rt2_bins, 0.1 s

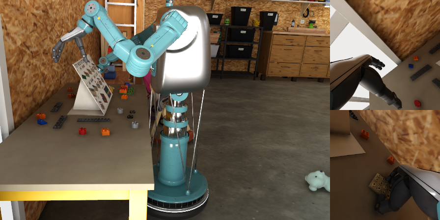R 557 -440 717, 0 1 -100, 96 27 0, 26, tips 16 18 106, 16 76 107, 6 43 73. L 501 328 1041, 0 0 -100, -100 -8 0, 96, tips 15 12 123, 21 -106 124, 4 -106 125. Base. Camera 222 1543 1223, -10 -95 -31, -100 9 5

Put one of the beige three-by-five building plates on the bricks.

0 128 128 128 128 128 128 225 128 128 128 128 128 128 128 128 128 128 128 128 128 128 128 0 128 128 128 128 128 128 128 128 128 128 128 128
